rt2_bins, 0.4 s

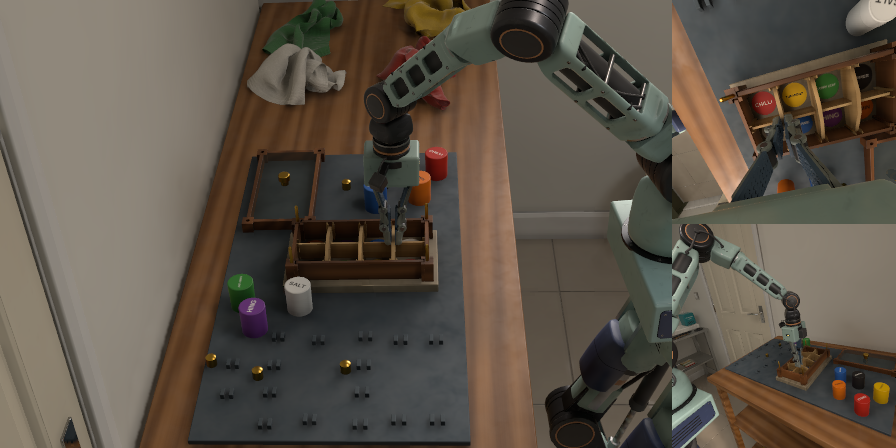R 465 -184 82, 2 0 -100, 100 -10 2, 5. Base. Camera 548 1333 1261, 1 -80 -60, -100 4 -7

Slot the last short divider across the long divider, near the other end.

0 128 128 131 128 129 128 225 128 128 128
